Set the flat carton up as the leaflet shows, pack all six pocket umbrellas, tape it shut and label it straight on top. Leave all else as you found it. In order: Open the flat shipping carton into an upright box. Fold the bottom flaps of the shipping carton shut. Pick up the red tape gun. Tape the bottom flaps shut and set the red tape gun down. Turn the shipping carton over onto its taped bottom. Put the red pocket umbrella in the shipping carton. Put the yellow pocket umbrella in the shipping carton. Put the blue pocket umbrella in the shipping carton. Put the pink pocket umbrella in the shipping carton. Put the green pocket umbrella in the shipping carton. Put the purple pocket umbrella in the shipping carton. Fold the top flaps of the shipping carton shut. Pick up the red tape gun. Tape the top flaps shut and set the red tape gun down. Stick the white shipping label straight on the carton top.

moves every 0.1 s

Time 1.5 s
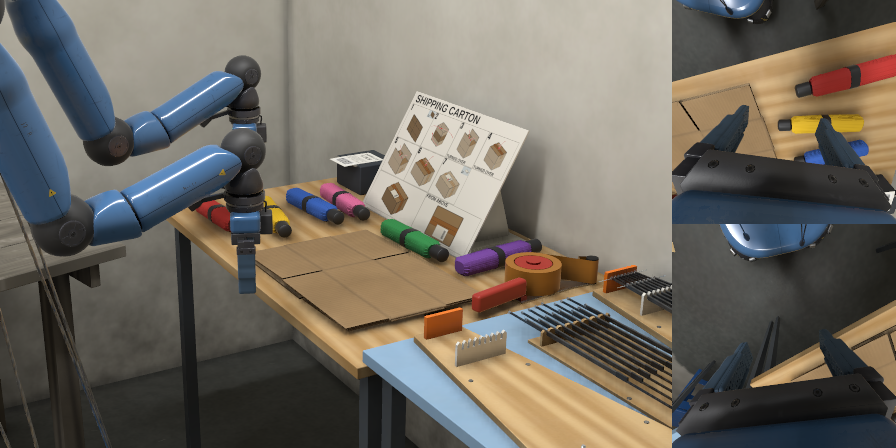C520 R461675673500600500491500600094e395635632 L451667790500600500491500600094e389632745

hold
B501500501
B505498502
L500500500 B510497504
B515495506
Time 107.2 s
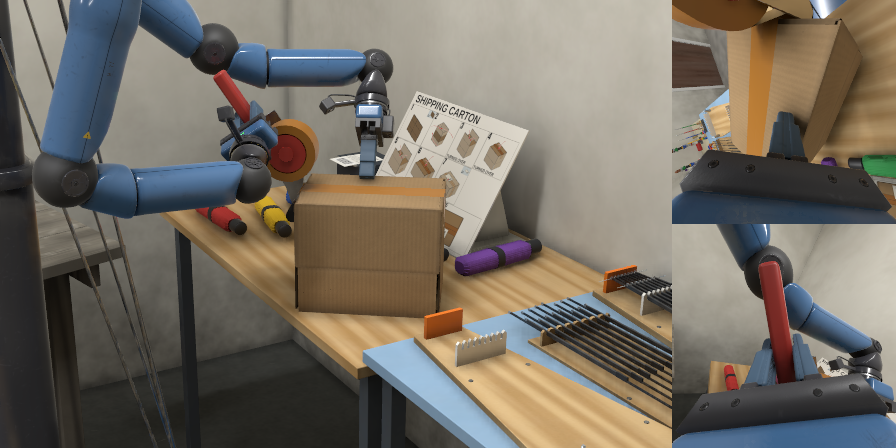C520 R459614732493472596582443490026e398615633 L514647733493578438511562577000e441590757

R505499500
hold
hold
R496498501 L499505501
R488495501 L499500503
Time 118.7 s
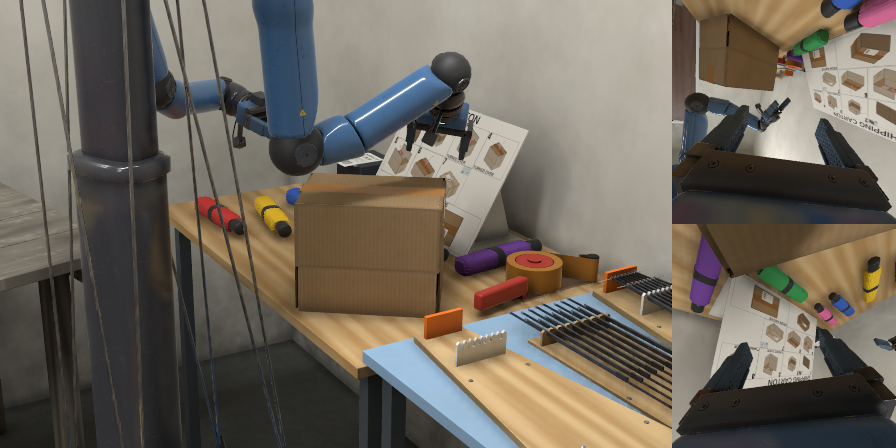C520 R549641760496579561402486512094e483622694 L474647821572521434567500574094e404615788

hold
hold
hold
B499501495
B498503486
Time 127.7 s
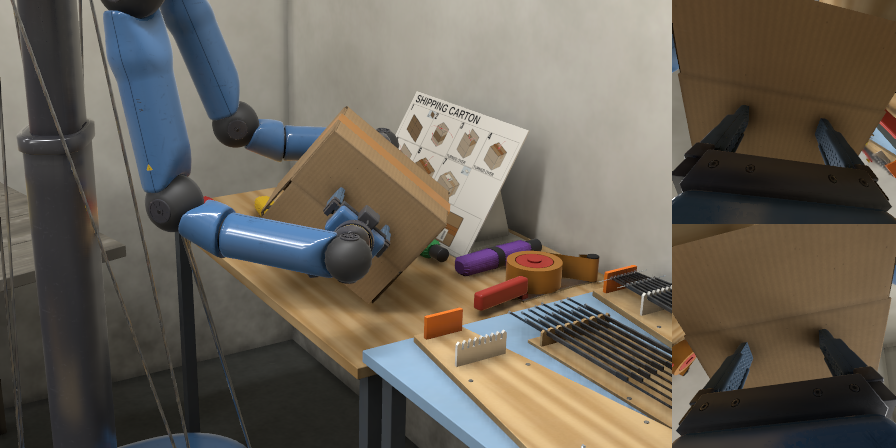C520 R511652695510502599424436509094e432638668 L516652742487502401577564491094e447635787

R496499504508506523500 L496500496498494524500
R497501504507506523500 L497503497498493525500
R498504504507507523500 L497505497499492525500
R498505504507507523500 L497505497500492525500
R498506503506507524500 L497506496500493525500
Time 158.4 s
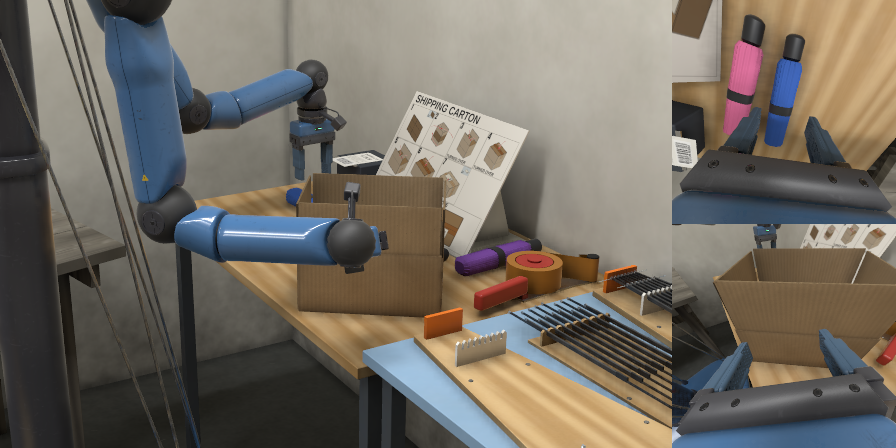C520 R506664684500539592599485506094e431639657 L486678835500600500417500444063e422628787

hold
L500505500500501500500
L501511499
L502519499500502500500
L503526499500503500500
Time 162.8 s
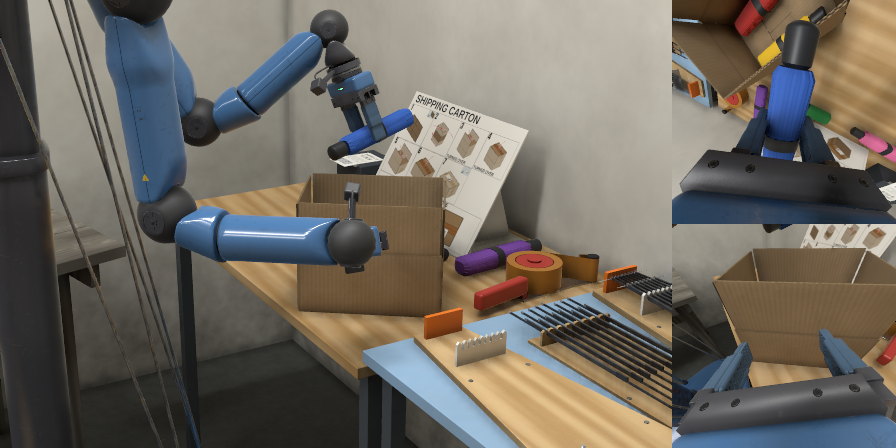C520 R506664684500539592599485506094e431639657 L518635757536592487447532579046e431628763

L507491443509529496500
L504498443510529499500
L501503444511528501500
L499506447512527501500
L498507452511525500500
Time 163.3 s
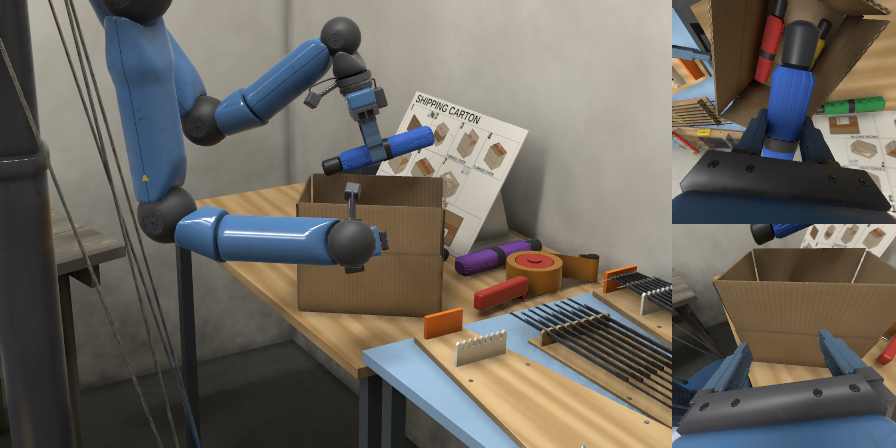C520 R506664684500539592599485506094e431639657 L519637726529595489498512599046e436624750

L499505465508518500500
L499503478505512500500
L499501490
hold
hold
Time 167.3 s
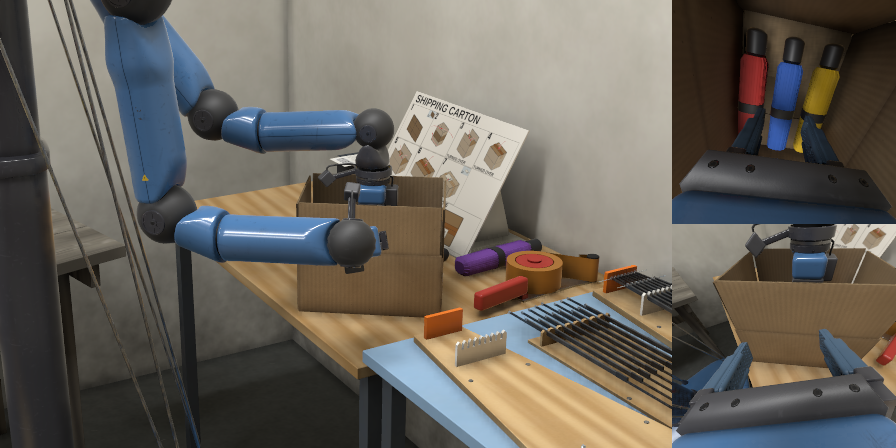C520 R506664684500539592599485506094e431639657 L517675718501600499512500599052e441619743

L501447500499500497500
L501447500498500496500
L502448500498499494513
R500499500 L501452505497497490500
R500498500499500499500 L500458512496494487500
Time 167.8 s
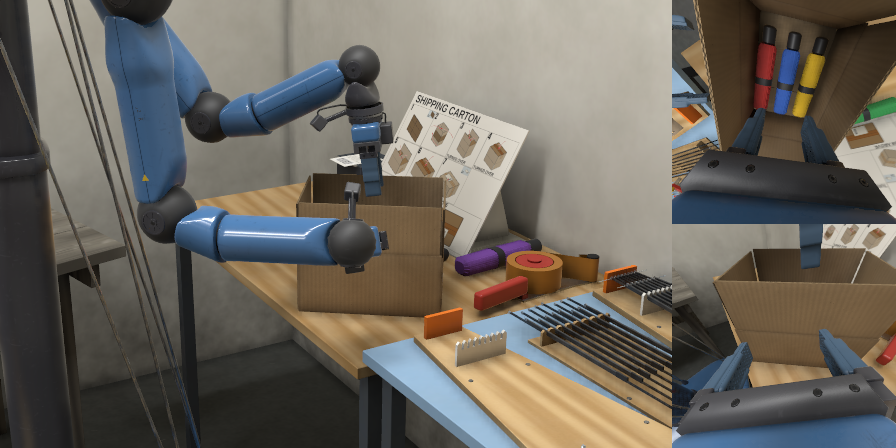C520 R506664684500539592599485506094e431639657 L518647720516599495509504600052e439620744

R501497500 L495472525495489487500
R501496500499500499500 L488484537494483488500
R501496500499499498500 L480494546495479490500
R501496500498499498500 L472500550495478493500
R501496500 L466505550495477496500
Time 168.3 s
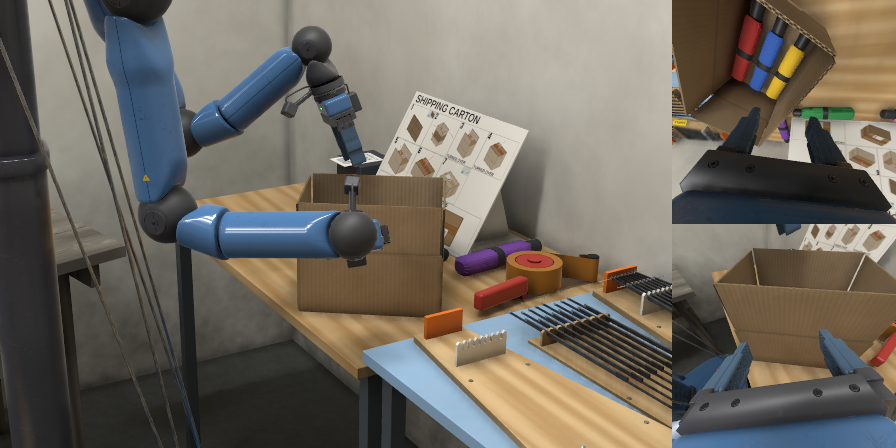C520 R507662684500541591598482508094e431639657 L507641742536593495475515596065e423631754

R501496500499500499500 L462508549495477498500
R501496500499500499500 L459511548496478499500
R501496500499500499500 L458512546496479501500
R501496500499500498500 L457514545496478502500
R501497500499500498500 L456515544496478503500
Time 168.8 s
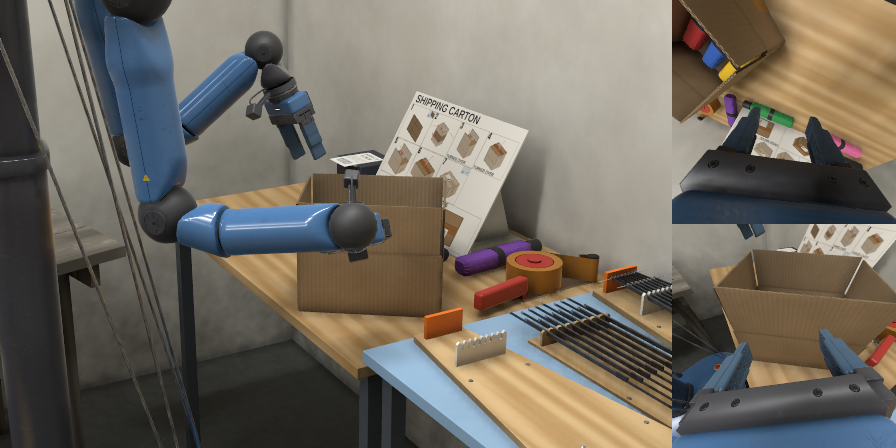C520 R507660684501543590598480508094e431639657 L486646765537593502442522578065e399638761

R501497500499500499500 L455516544496478504500
R501497499499499499500 L455516543496478504500
R501497499499499499500 L454516542496478505500
R501496500498500499500 L453516542496478506500
R502496500498500499500 L453516542496478506500
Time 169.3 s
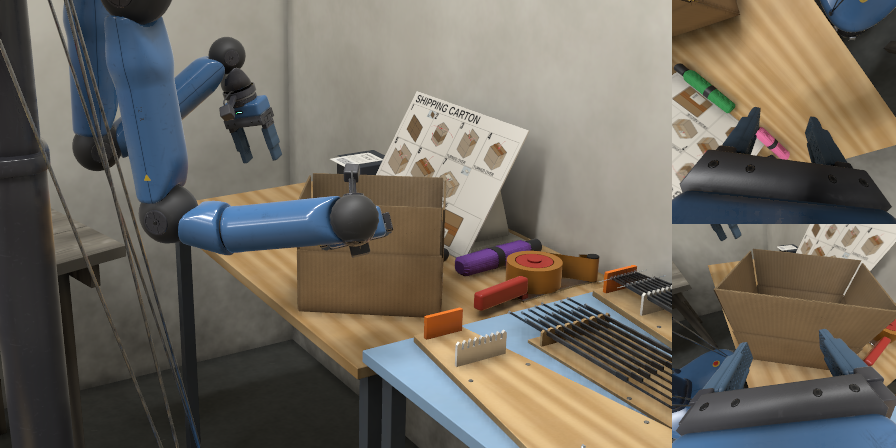C520 R508658684502546589597478509094e432639657 L458655791527596507412522542065e380639758

R501497500499500499500 L453517541497478506500
R501497500499500498500 L452517541497478506500
R501497500 L452516541496478505500
R501497500499500499500 L454515539497478505500
R501497499 L457515535498480505500
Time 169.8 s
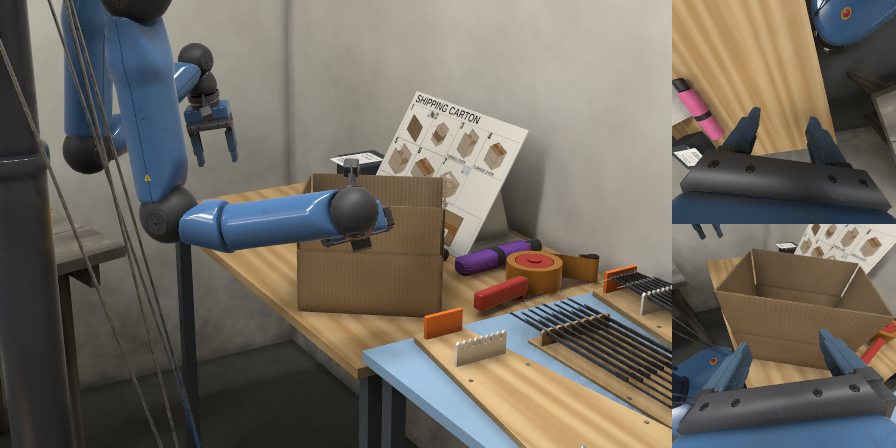C520 R509656683503547588597476510094e432639657 L432664813515598509401515501065e377638751

R501498500499499499500 L467511526499485503500
R501498500 L479507518500490501500
L490504509500495501500
L497502503
hold
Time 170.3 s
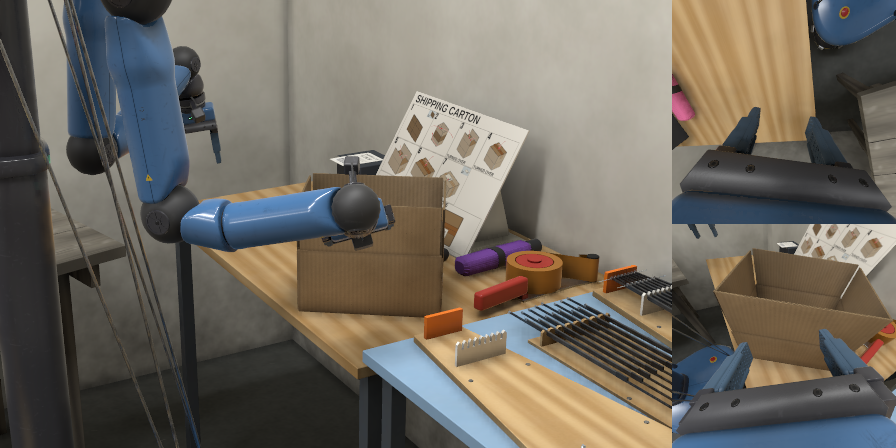C520 R509656683502548588596475511094e432639657 L424666819512599510402513488065e380638749

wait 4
L500501500
R500499501
hold
hold
hold
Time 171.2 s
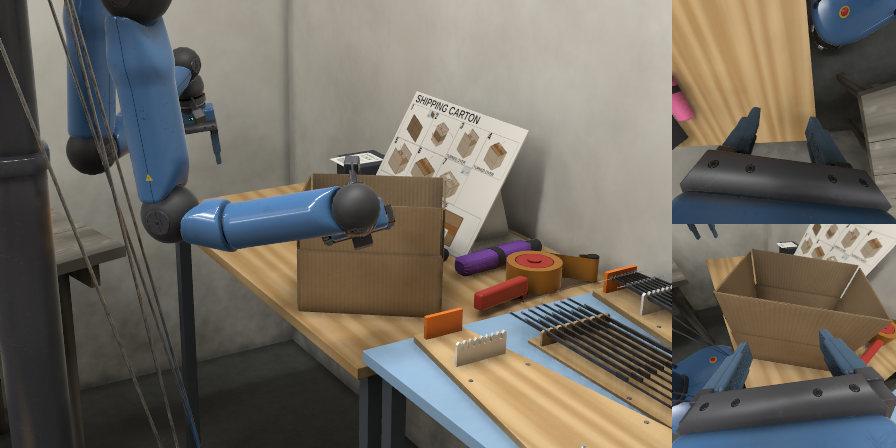C520 R509656684502548588596475511094e432639657 L424667819512599510402513488065e380638749

B502500497
B506499488
B511496475
B517493462
R502502499 B522491450
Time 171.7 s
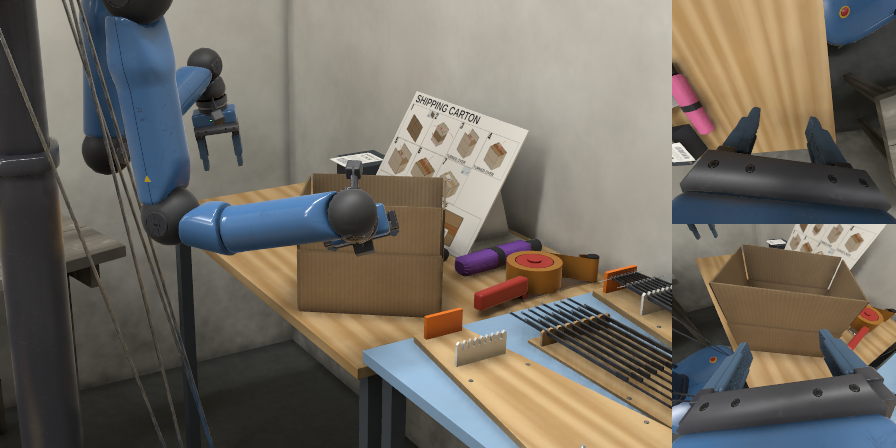C520 R512655673511548587597475502094e434639654 L440667816513599508401513497065e388638750

B526490441
B528488435
B530487430
B531486427
B531487428
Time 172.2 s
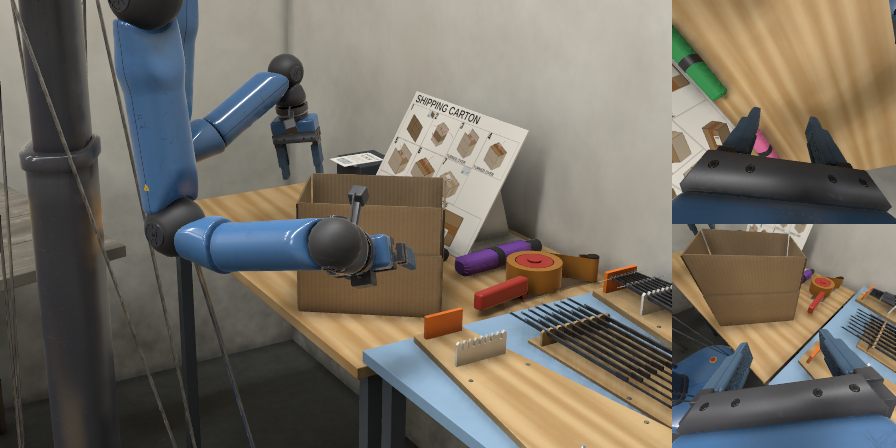C520 R518656638533548581594475476094e437639641 L486667795515599505404513523065e417638746

B529487431
B527488437
R499499500 B524490444
B520492454
B515494465
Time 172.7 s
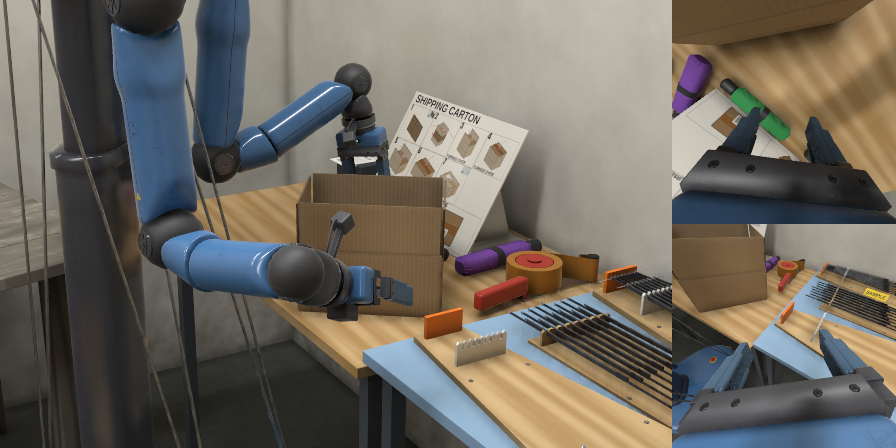C520 R516656609550548572587476456094e436639629 L518667769515599502411513544065e441638736

B509497478
B503499490
hold
hold
hold
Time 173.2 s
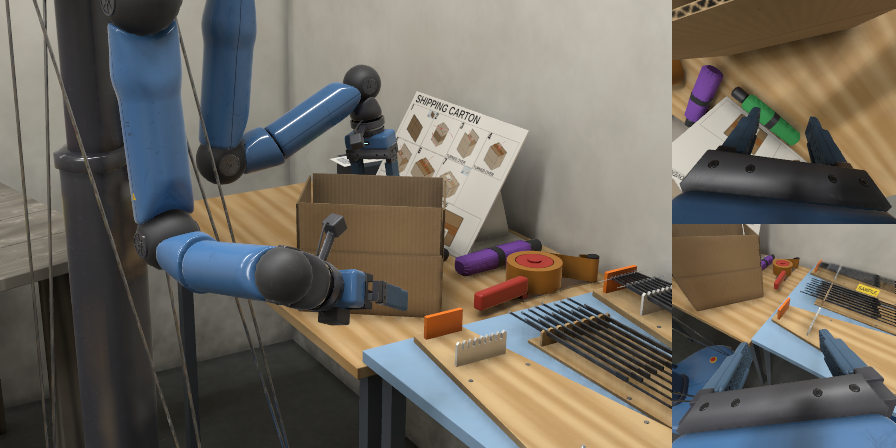C520 R514656606552548571585475454094e436639628 L521667766515599501412513546065e445638734

hold
hold
L499501507500497500500
L497502518500494501500
L495503531500490501500
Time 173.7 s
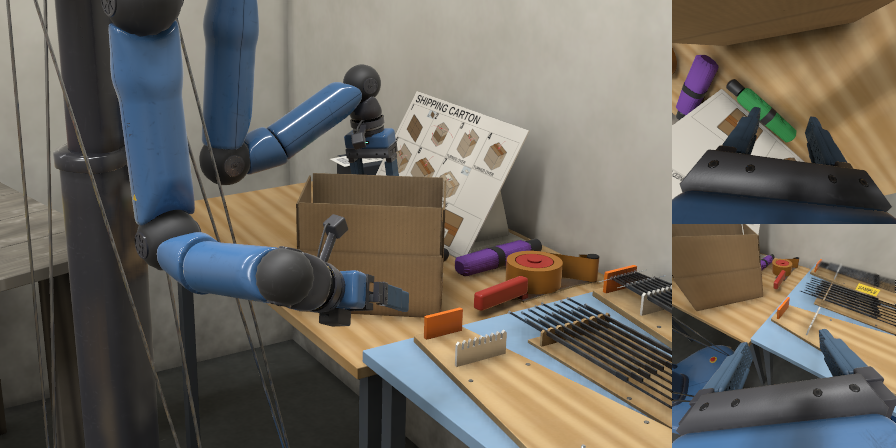C520 R514656606552548571585475454094e436639628 L521667770515599502410512542065e447638734

L494503543500485501500
L493504551500482501500
L492505555500481501500
L491505556500481502500
L490505556499481503500
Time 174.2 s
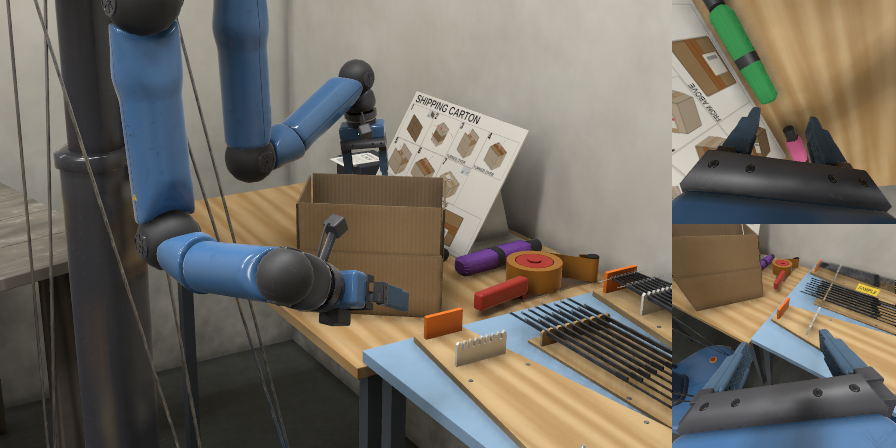C520 R514656606552548571585475454094e436639628 L516670800511599505401510507065e458639740

L489505555498481503500
L489505555498481504500
L489506555498481504500
L489507554498481504500
L490510549498483503500
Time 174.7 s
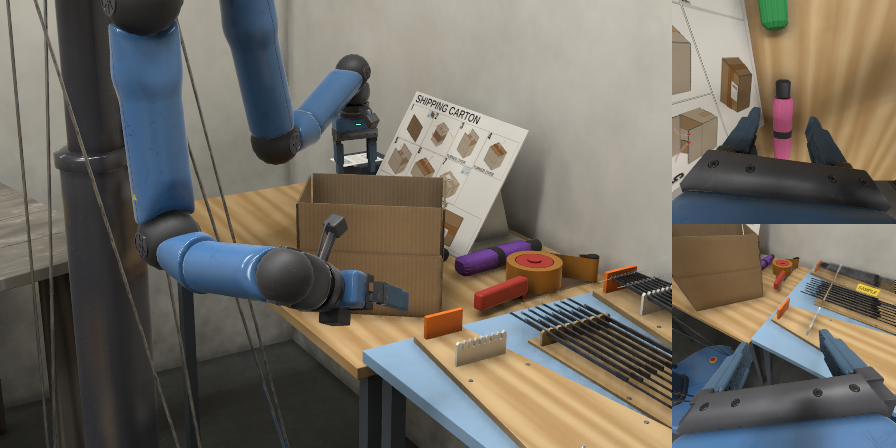C520 R514656606552548571585475454094e436639628 L510674830503600502404503471065e469636760

L491513543498485503500
L493511531499489502500
L496508519500493501500
L499504508
L500501502500499500500
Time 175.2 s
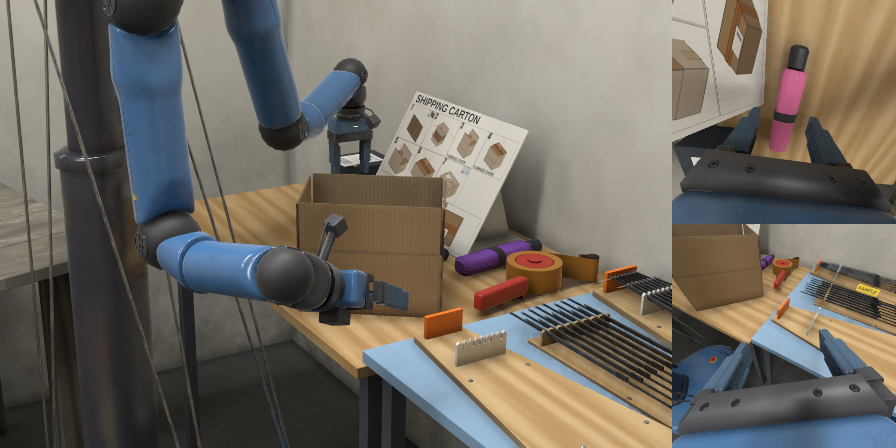C520 R514656606552548571585475454094e436639628 L507679842500600500410500457065e473632771

hold
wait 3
L499500500
hold
L499499500
hold
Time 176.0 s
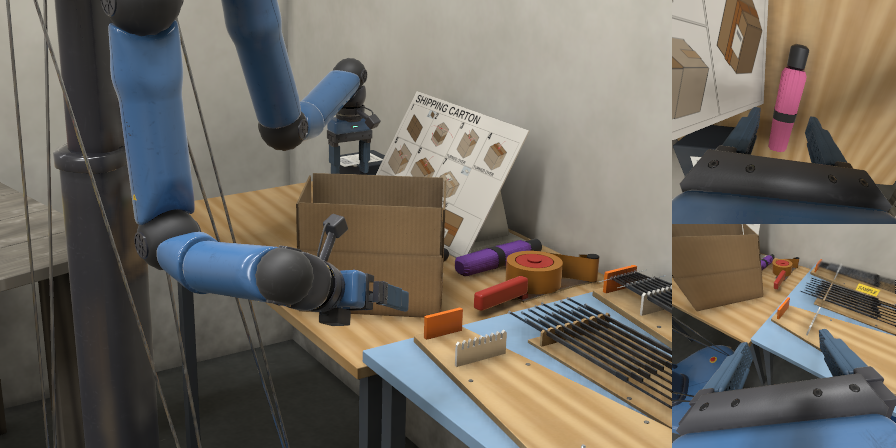C520 R514656606552548571585475454094e436639628 L507679842500600500410500457065e473632771

hold
hold
L499505500
L498511500500501500500
L497519501
L496526502500502500500
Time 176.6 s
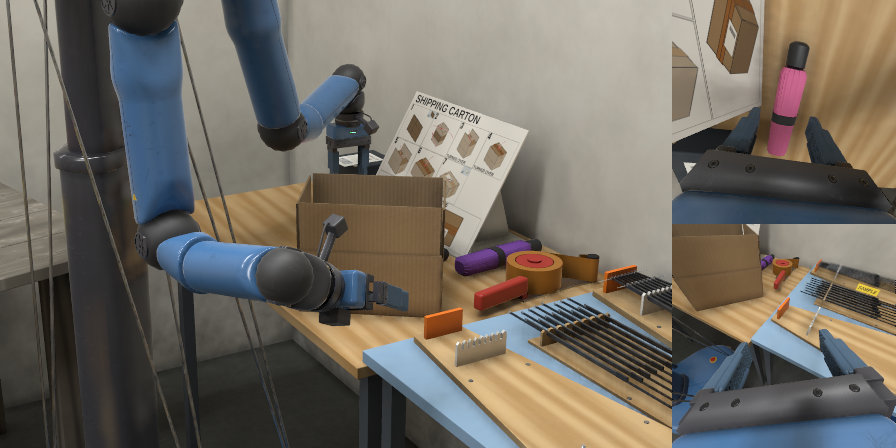C520 R514656606552548571585475454094e436639628 L506682843500600500410500457065e472632771

L497529502
L498528501
L499523500
L500519500501500500460
L500513500501500500460
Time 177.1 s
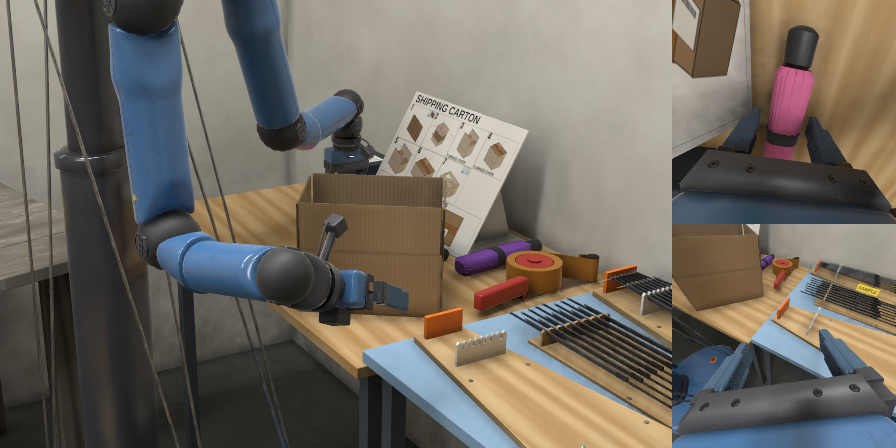C520 R514656606552548571585475454094e436639628 L505698843500600500409500459065e472632771

L500507500500500500460
L500503500
L500501500500500500460
L500500500500500500490
L500500500500500500490
L500500500500500500490
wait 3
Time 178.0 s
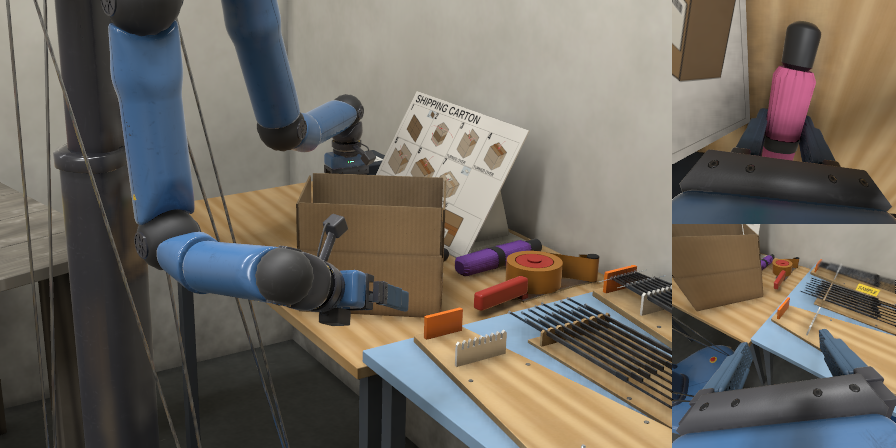C520 R514656606552548571585475454094e436639628 L505700843500600500409500459045e472632771

L500493500
L500484499500501500500
L501474493500504500500
L503468484500509500500
L506472468500517499500
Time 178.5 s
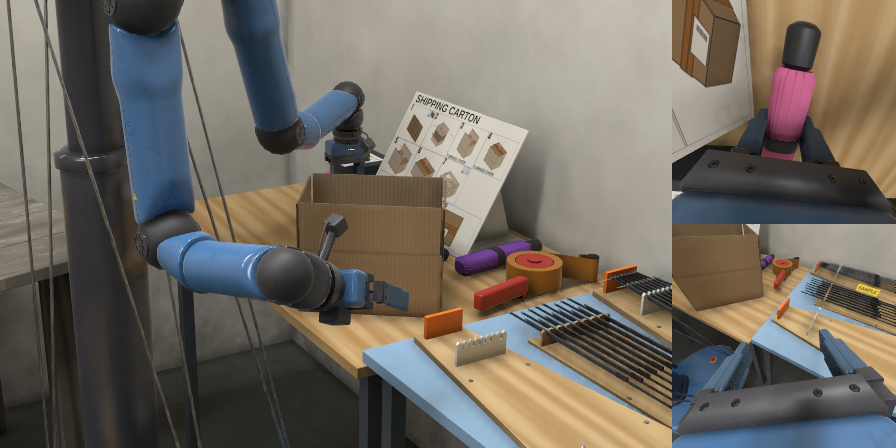C520 R514656606552548571585475454094e436639628 L506690840500600500406500465045e471634768

L508480454500524499500
L510486445500528499500
L511488440500531499500
L510489438500532499500
L510489438500532498500
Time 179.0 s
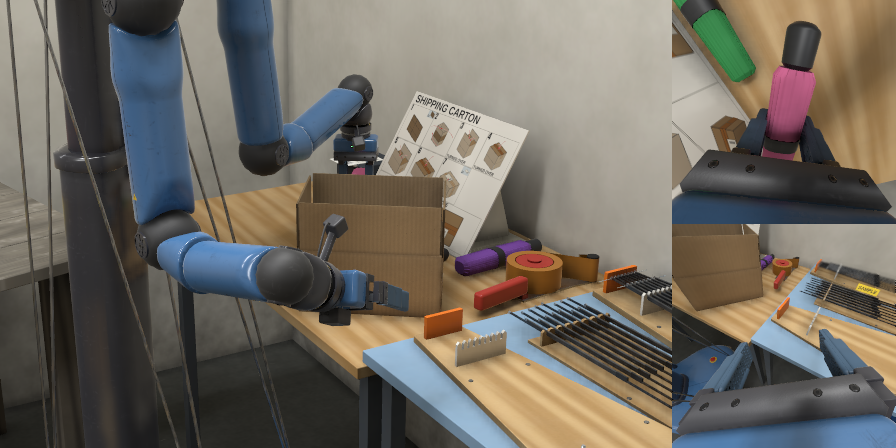C520 R514656606552548571585475454094e436639628 L511682813502600501401502513045e463639747

L510488439500532498500
L509488439500533498500
L508489442499531498500
L508490446499528498500
L506492459499522499500
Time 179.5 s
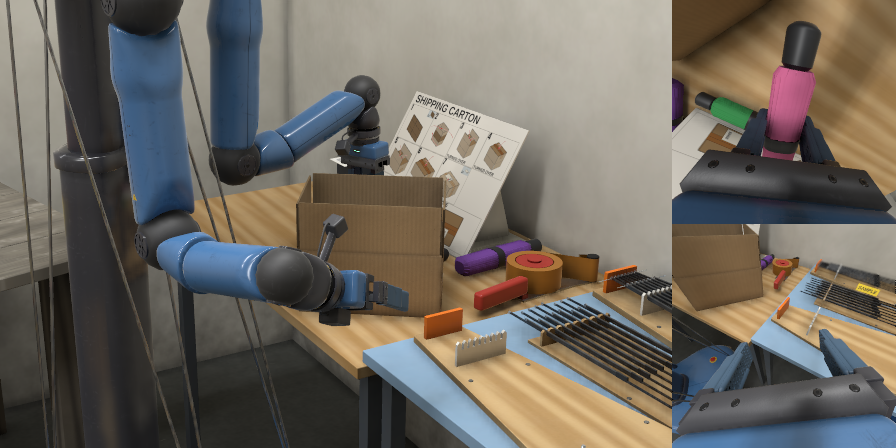C520 R514656606552548571585475454094e436639628 L516676780505600499426505567045e450639734

L503495474499515499500
L502498488
L501499497500502500500
hold
hold
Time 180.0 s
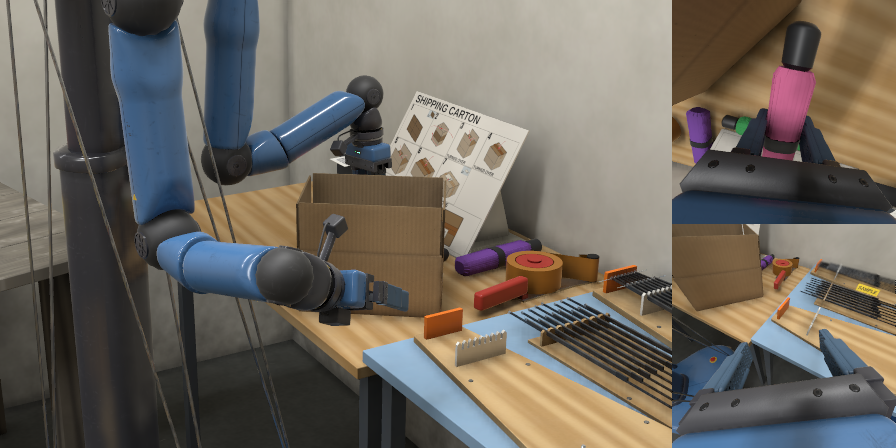C520 R514656606552548571585475454094e436639628 L517674770506600498440506580045e447638734

L500499500
R500496500e500496500 L500495500e499496500
R500488500e500489500 L500488500e499488500
R500481500e500482500 L500481500e500482500
R499476500e500480500 L500476500e500480500
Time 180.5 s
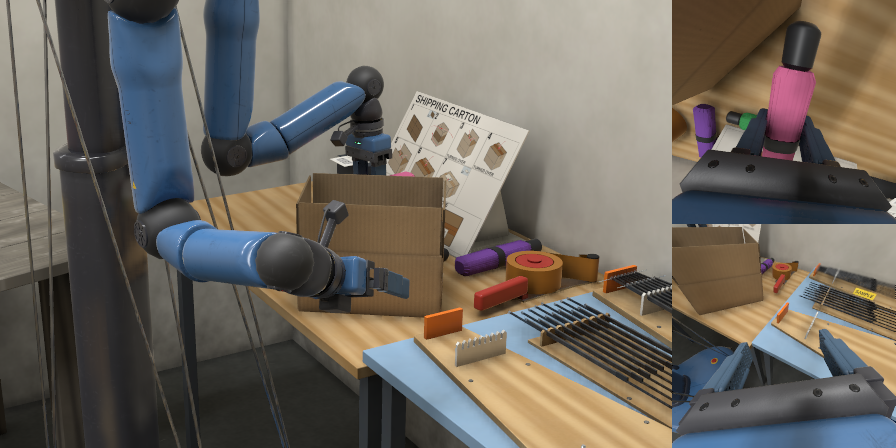C520 R514649606552548571585475454094e436634628 L517668770506600498440505580045e447634734

R499475500e500480500 L500474500e501480500
R500477500e500480500 L500476500e501480500
R500480500e500480500 L499479500e499480500
R500480500e500480500 L499480500e499480499
R500481500e500480500 L500480500e499480500
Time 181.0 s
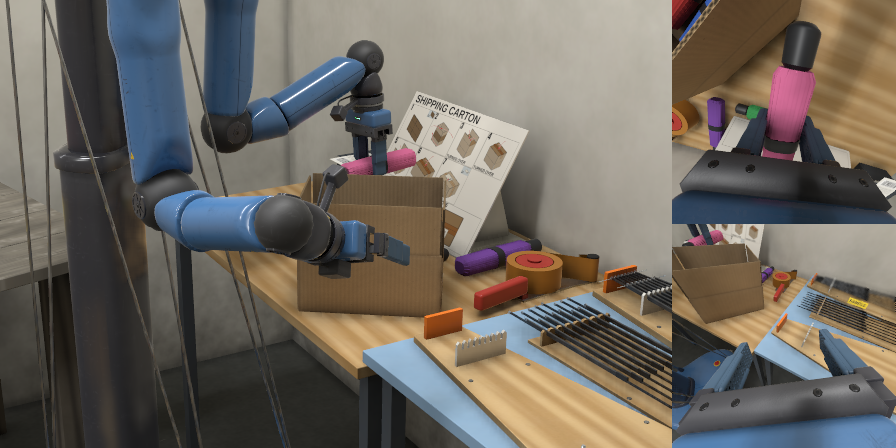C520 R514637606552548571585475454094e436623627 L517655770506600498440505580045e448623734

R500481500e500480500 L500480500e499480500
R500481500e500480500 L500481500e499480499
R500485500e500480501 L500485500e498480499
R499492500e499486501 L500491500e498486499
hold
